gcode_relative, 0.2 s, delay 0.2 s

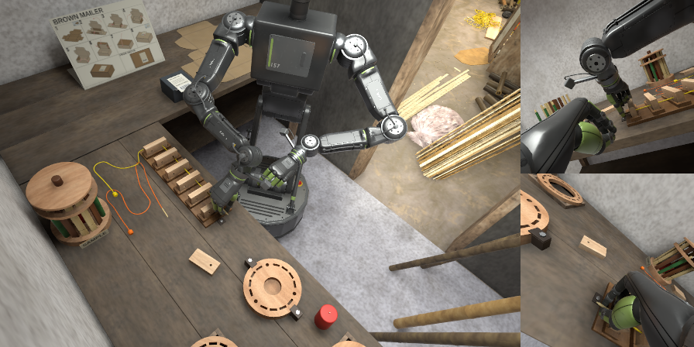R 614 -96 38, 0 -1 -100, 81 -58 1, 0, tips 15 38 124, 16 55 126, 6 43 73, -10 40 65, -21 39 58. L 499 5 77, 40 -49 -77, -76 29 -58, 0, tips 16 -41 124, 24 -50 125, 6 -50 125, -10 -41 60, -22 -40 55. Base. Camera 1202 59 1001, -63 -6 -77, -20 97 9

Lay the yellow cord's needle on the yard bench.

T1 G91 G1 X7.3 Y10.4 Z-0.9 A0.0 B-0.2 C0.0 S0.0
